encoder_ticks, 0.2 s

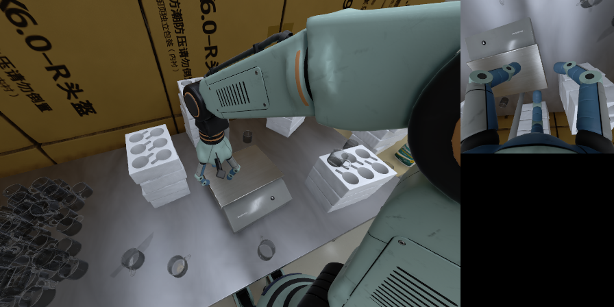R joints -17 -2 113 -4 61 -34, 353 100 1080, -1 -1 -100, 61 79 -1, 62, tips 0 -39 146, 34 19 146, -34 20 146. Torso joints 257. Base. Head -22 47. Camera 47 180 1505, 63 -26 -73, -38 -93 0
1858,2024,3337,2007,2742,1662,62,0,-39,146,34,19,146,-34,20,146,257,0,0,2048,1796,2582

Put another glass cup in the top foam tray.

1756,2075,3279,1996,2751,1804,63,0,-39,146,34,19,146,-33,20,146,257,0,0,2048,1797,2583
